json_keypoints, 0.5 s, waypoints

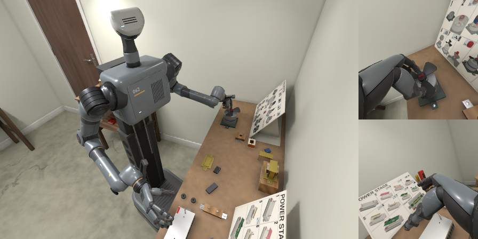R 462 -243 211, 77 50 -39, 61 -76 22, 96, tips 17 -13 122, 29 106 123, 6 107 125, -18 107 121. L 270 537 143, 25 11 -96, 36 -93 -1, 22, tips 17 -20 123, 26 -72 125, 6 -44 75, -13 -40 66. Base. Camera 746 -434 897, -56 55 -62, 74 67 -7
{"right": {"points": [369.0, -302.8, 257.4, 426.4, -198.3, 197.8, 496.9, -286.8, 223.4], "thumb": [16.8, -12.7, 121.9], "index": [29.1, 106.0, 123.5], "middle": [5.6, 107.0, 124.6], "ring": [-18.0, 106.8, 121.1]}, "left": {"points": [240.0, 523.4, 258.1, 277.8, 517.4, 142.5, 262.9, 556.3, 143.1], "thumb": [16.8, -19.7, 123.5], "index": [25.8, -71.9, 124.5], "middle": [5.6, -43.7, 74.8], "ring": [-13.1, -40.2, 66.3]}, "base": [0.0, 0.0, 0.000]}

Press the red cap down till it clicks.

{"right": {"points": [369.6, -300.8, 257.3, 427.0, -196.4, 197.4, 497.5, -284.9, 223.1], "index": [29.1, 105.9, 123.5]}, "left": {"points": [240.9, 525.8, 238.6, 277.9, 517.2, 122.8, 262.8, 556.5, 122.7], "thumb": [16.9, -19.9, 123.5], "index": [25.8, -74.1, 124.9], "middle": [5.6, -43.8, 74.4], "ring": [-13.3, -39.8, 65.8]}}
